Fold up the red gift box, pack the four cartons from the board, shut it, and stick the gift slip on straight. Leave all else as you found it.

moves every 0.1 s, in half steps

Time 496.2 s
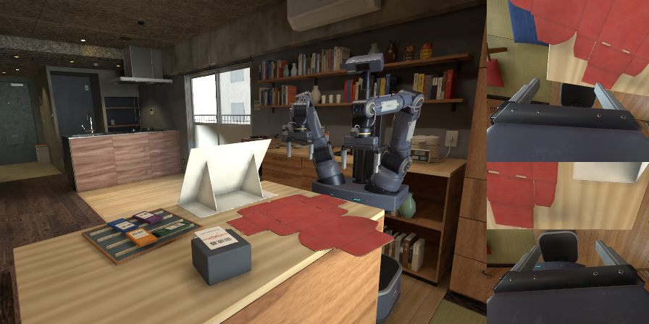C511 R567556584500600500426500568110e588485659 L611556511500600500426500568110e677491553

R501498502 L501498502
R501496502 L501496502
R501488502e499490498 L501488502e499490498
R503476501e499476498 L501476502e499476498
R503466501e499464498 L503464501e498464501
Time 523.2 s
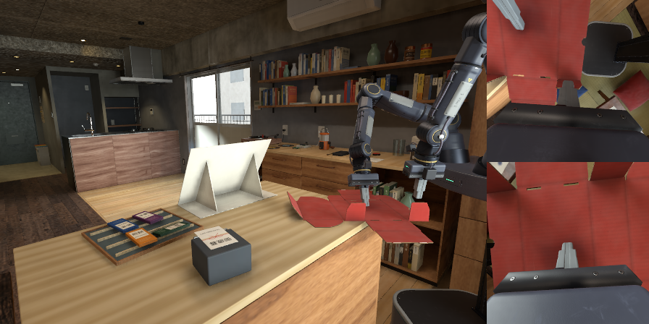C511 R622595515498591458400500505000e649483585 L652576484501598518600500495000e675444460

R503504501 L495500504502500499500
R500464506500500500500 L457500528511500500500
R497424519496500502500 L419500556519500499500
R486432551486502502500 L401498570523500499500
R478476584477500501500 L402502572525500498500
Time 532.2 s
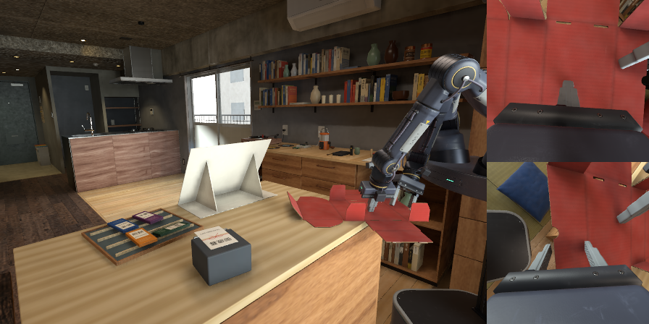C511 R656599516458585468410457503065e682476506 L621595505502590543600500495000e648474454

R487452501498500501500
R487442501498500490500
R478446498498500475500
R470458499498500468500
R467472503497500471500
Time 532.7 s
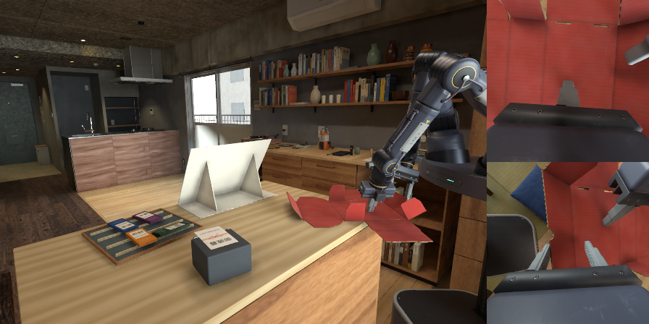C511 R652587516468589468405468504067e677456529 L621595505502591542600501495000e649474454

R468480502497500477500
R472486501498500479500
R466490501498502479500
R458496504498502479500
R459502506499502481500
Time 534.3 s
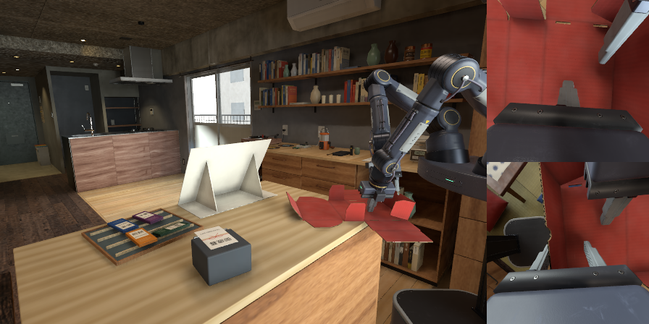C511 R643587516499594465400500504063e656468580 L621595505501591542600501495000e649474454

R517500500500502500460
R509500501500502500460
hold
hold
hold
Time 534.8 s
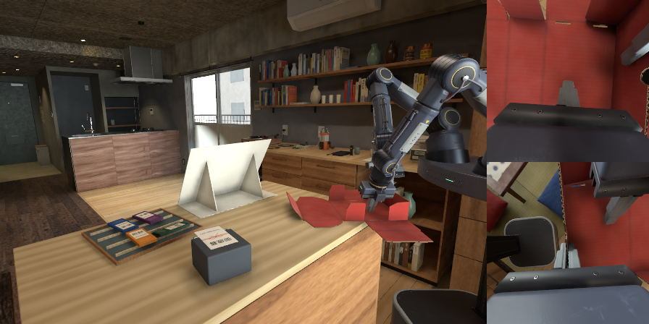C511 R645587516498594465400500505003e656466578 L621595505502591542600501495000e649474454

hold
L504456498499496498540
R504500500501500497500 L500410496497490497500e544426519
L493402488487476490500
L489430479478460479500
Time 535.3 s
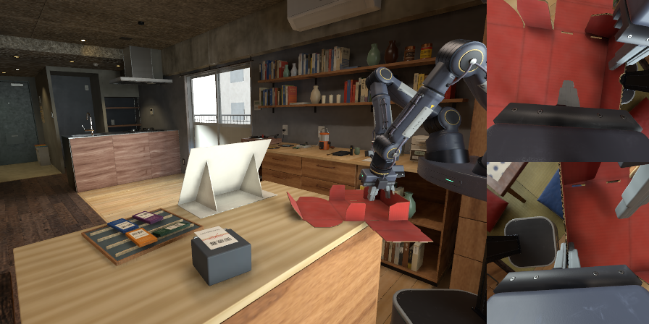C511 R645587516498594465400500504003e656466578 L620583504501591541600499500000e656462458

L482460473474450474500
L482478471472446473500
L484488470470446473500
L485488469471448475500
L485488469470448473500
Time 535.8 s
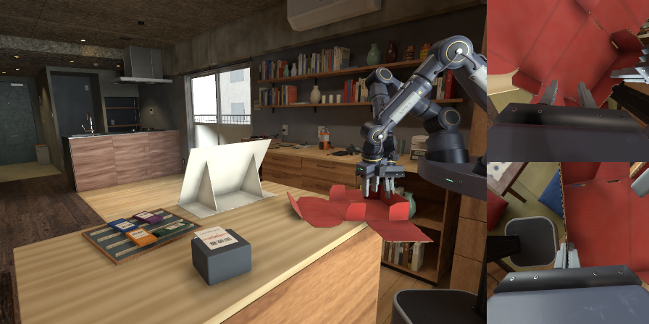C511 R646587516499594465400500504003e656466578 L615575496511598517583481552040e660458476

L486486471472448473500
L486486471472448473500
L486486471472448475500
L483490474472448475500e473552535
L474492474471448475500
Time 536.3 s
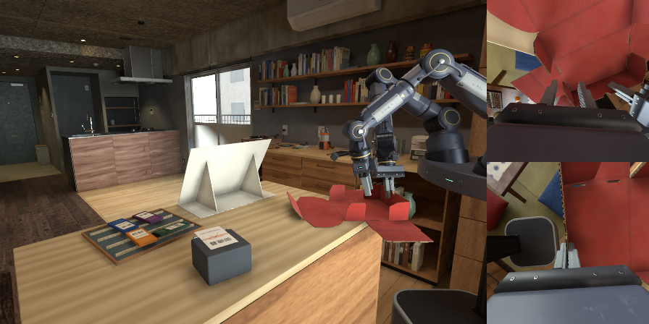C511 R646587516499594465400500504003e656467578 L611571488531595502544484588040e655467487

L454504478473454476500
L436516481479460480500
L436528485482466483500
L451534490488476487500
L460538492492484490500
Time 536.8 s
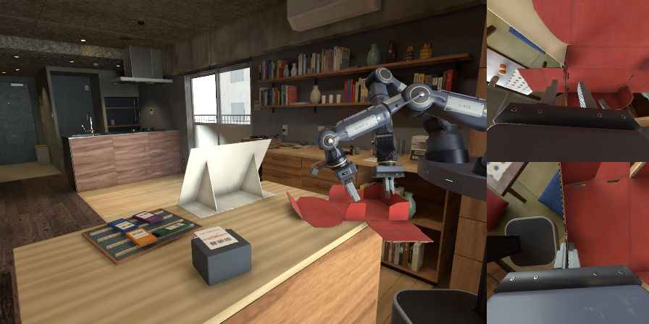C511 R646587516499594465400500504003e656466578 L596576484547588498509497600040e642494485

L474540493493488494500
L503548497497492499500
L523548499
L520528501
hold
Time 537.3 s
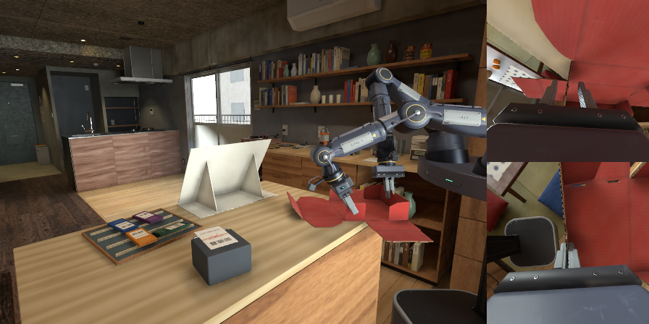C511 R646587516498594465400500504003e656466578 L596587483550587499503500600040e639505483

hold
L502498499500500500460
hold
hold
hold
hold
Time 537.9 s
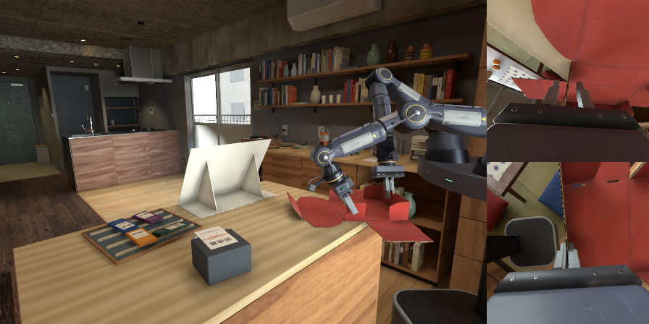C511 R646587516499594465400500504003e656466578 L596587483550587499503500600026e639505483

hold
hold
hold
hold
hold
R503500501 L506494498500500515500
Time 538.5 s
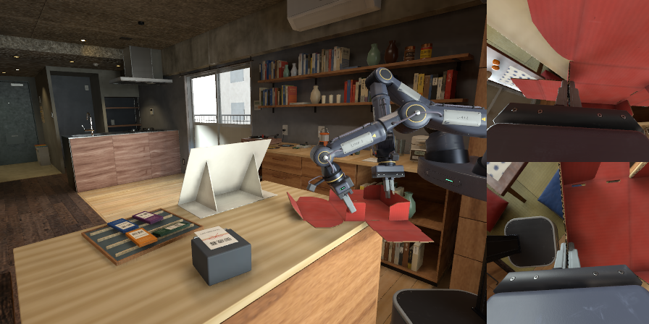C511 R646587516498594465400500504003e656466578 L596587483549587499503499600002e639505483

R499500503502500499500 L511488500499500529500
R499500503502498499500 L515486500500500537500
R499500503 L518484501502500542500e548390532
L522484500502500547500
L526486500501500549500
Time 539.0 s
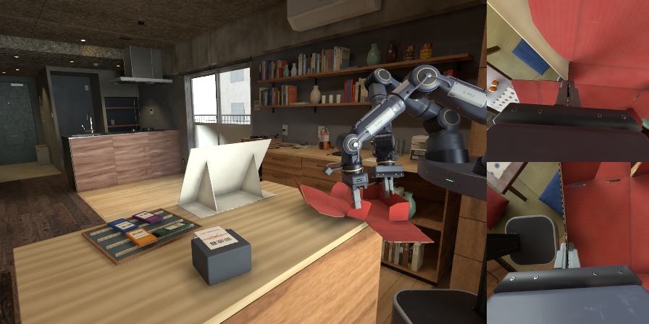C511 R645587517500594466400501502003e656467579 L600583483513599500502500600002e650477491

L528488499501502551500
L528490499502502549500
L528492499502502549500
L528496499502502547500
L532500498502500549500
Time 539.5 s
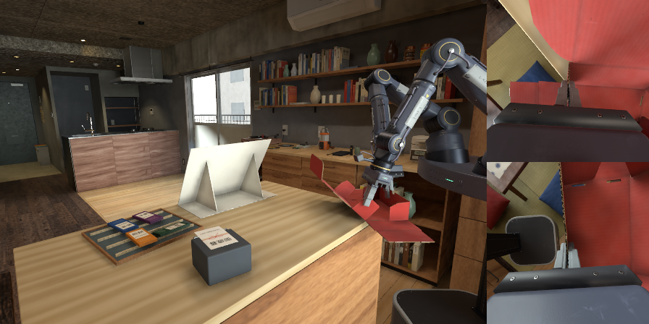C511 R645587517500594466400501502003e656468580 L606581483466594501503500600002e662457486

L532504498502500547500
L531506496502502547500
L527510498501502545500
L528512499502502547500
L527516502502500547500
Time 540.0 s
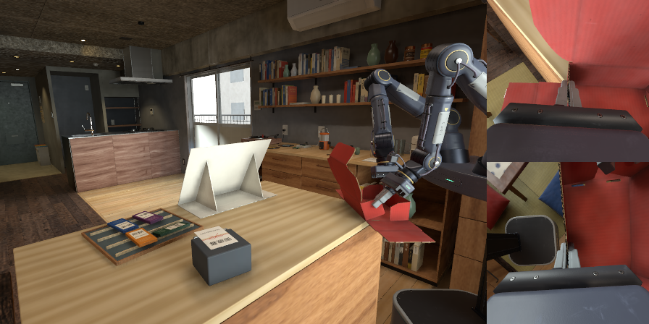C511 R645587517500594466400501502003e656468580 L613582482430571502503500600002e654463468

R498500501 L520516502502500542500
R485498500 L501510502500502526500
R466494501 L473504502499502509500
R442494502501504502500 L446502505501502502500
R426496500 L429502505
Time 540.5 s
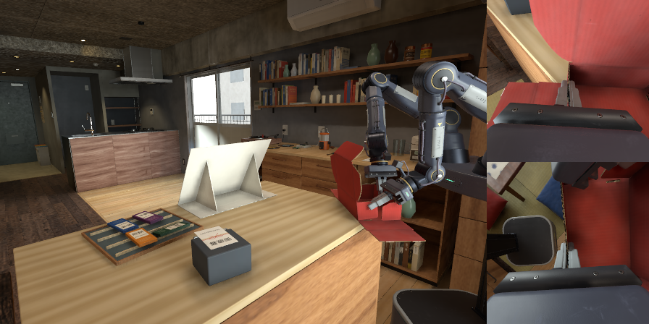C511 R639587517500594466400501503003e654471584 L609583483416554503503500600002e647475469

R418498501 L420502504
R420498500498504501500 L422502504499502498500
R438500501 L439504503
R460502501 L462506502500502500500
R480502499 L486508502502502504500
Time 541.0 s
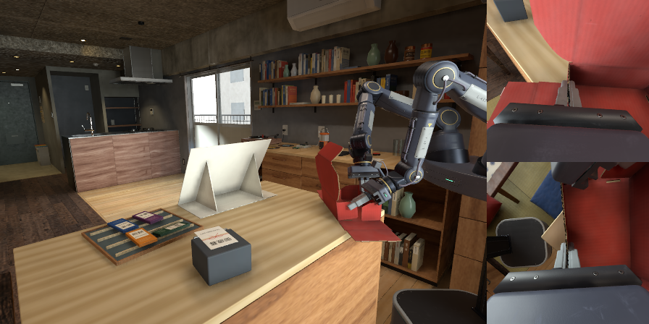C511 R621587517500594465400501504003e651480589 L591583483415553503504500600002e647475469

L501510502502502506500
R500500500 L507510501501502508500
R500500500501502502500 L507510501500500506500
L505508502501500502500
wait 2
R500500500501502502537
hold
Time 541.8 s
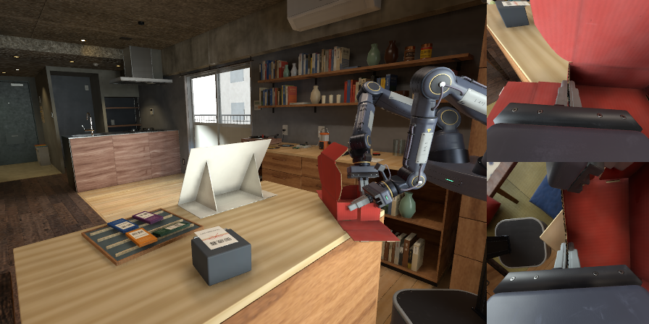C511 R621587517499594465400500504003e651480588 L591584483412547504504500600002e645479469

hold
hold
hold
hold
hold
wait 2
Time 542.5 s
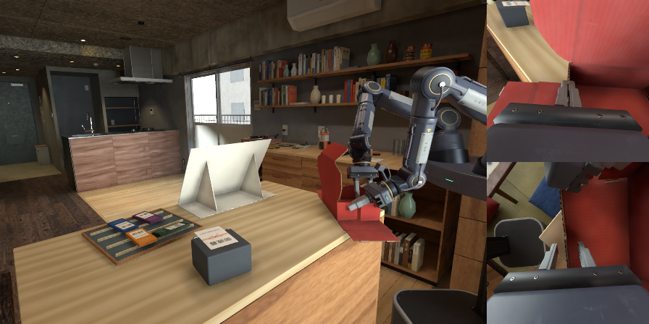C511 R620587517498594465400500505040e651480588 L591584483412547504504500600002e645479469

hold
R503488503
R504446520
R503412540498506496500
R501422562493522483500
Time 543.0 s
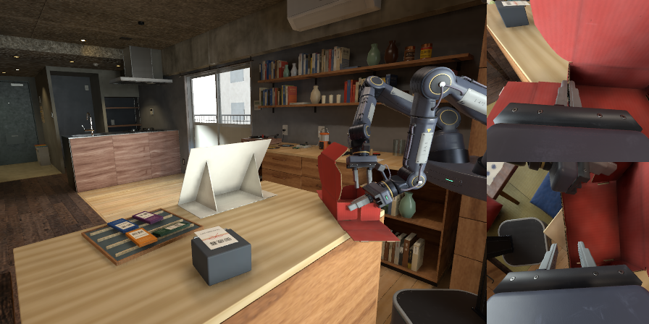C511 R620578521498594465400500506040e655474593 L591584483412547504504500600002e645479469

R499448578486538471500
R495470584482548466500
R493478585481552464500
R494480582481552464500
R493482583481552464500
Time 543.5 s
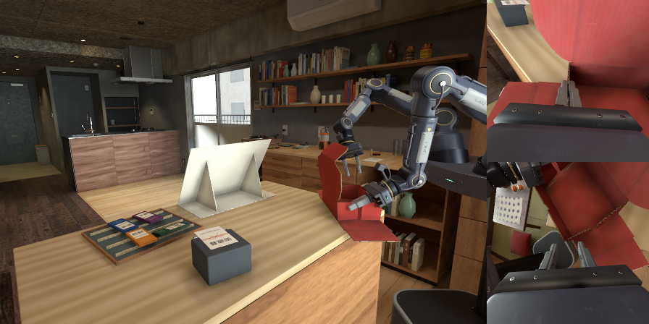C511 R619568543507587450416532544040e666475613 L592584484412548504505500600002e645478468

R491488584481552464500
R486498588480552463500
R479518593481552464500
R474538595482550466500e512562545
R469554594483548468500e503576540
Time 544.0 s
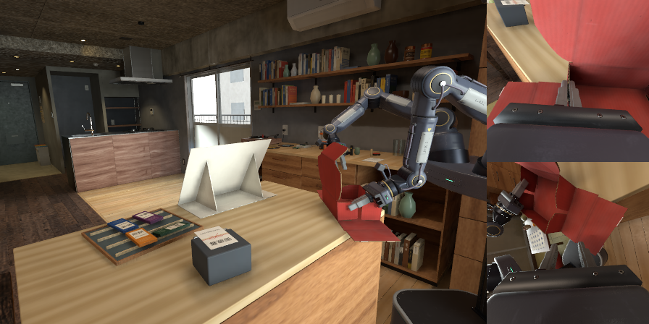C511 R613572570505573431465566567040e673484627 L592584484412548504505500600002e645478468

R467560595483546468500e498582531
R467562593485546467500
R468558586486542471500
R483532548491524484500
R495510515
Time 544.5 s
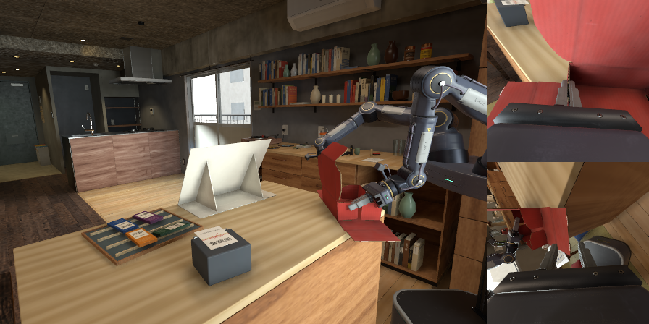C511 R605585589497563423503577563040e672503632 L592584484412548504504500600002e645478468

hold
R501498497503500501500
hold
hold
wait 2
R502498495
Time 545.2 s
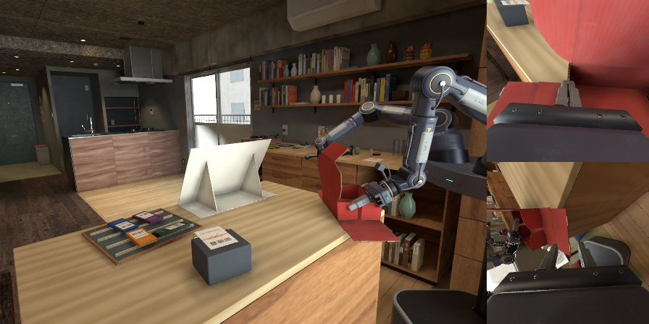C511 R605585589496564423503577564040e672503632 L592584484412548504504500600002e645478469

R501498493
hold
hold
hold
R500536494
R498574490500498500500
